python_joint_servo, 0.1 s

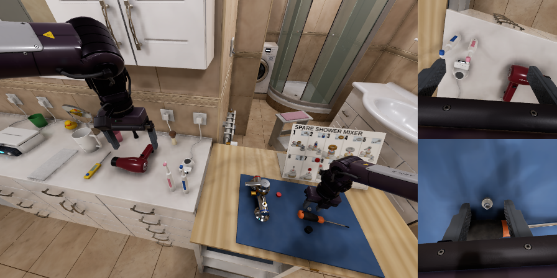R joints 86 63 -124 77 -53 6 -60, 455 -466 40, 0 0 -100, -24 -97 0, 44. L joints 144 35 -133 101 -76 39 144, 486 224 401, 0 0 -100, 0 100 0, 110. Torso joints 832. Base. Camera 140 -2 731, 75 0 -66, 0 -100 0
right.servo_j([1.507, 1.106, -2.158, 1.351, -0.931, 0.097, -1.042])
right.gripper.move(0.044)
left.servo_j([2.506, 0.615, -2.319, 1.756, -1.330, 0.686, 2.509])
left.gripper.move(0.110)
torso.move(0.832)
base.move(0.000, 0.000, 0.000)

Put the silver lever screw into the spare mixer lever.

right.servo_j([1.481, 1.090, -2.158, 1.330, -0.908, 0.103, -1.043])
right.gripper.move(0.029)
left.servo_j([2.507, 0.616, -2.319, 1.757, -1.331, 0.685, 2.510])
